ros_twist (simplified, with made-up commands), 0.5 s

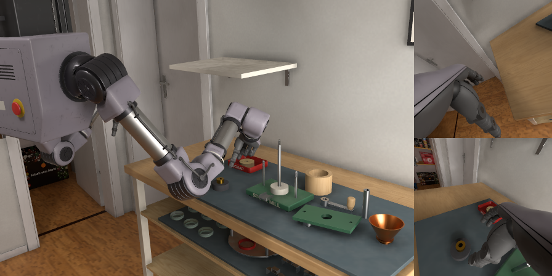R 532 -290 122, -14 40 -90, 95 32 0, 76, tips 15 1 125, 25 92 126, 5 92 125, -11 40 66, -27 38 59. L 555 281 150, 0 0 -100, -100 0 0, 96, tips 15 12 123, 26 -105 124, 5 -106 125, -16 -106 122, -40 -102 103. Base. Camera -636 -1011 641, 77 55 -30, 57 -82 -5

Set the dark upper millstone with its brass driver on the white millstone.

right_twist: {linear: {x: -0.041, y: 0.075, z: -0.099}, angular: {x: 0.00, y: 0.00, z: 0.00}}
right_gripper: {position: 0.076}
right_thumb: {thumb_x: 0.000, thumb_y: 0.000, thumb_z: 0.000}
right_index: {index_x: 0.000, index_y: 0.000, index_z: 0.000}
right_middle: {middle_x: 0.000, middle_y: 0.000, middle_z: 0.000}
right_ring: {ring_x: 0.000, ring_y: 0.000, ring_z: 0.000}
right_little: {little_x: 0.000, little_y: 0.000, little_z: 0.000}
left_twist: {linear: {x: 0.000, y: 0.000, z: 0.000}, angular: {x: 0.00, y: 0.00, z: 0.00}}
left_gripper: {position: 0.096}
left_thumb: {thumb_x: 0.000, thumb_y: 0.000, thumb_z: 0.000}
left_index: {index_x: 0.000, index_y: 0.000, index_z: 0.000}
left_middle: {middle_x: 0.000, middle_y: 0.000, middle_z: 0.000}
left_ring: {ring_x: 0.000, ring_y: 0.000, ring_z: 0.000}
left_little: {little_x: 0.000, little_y: 0.000, little_z: 0.000}
cmd_vel: {linear: {x: 0.000, y: 0.000}, angular: {z: 0.000}}
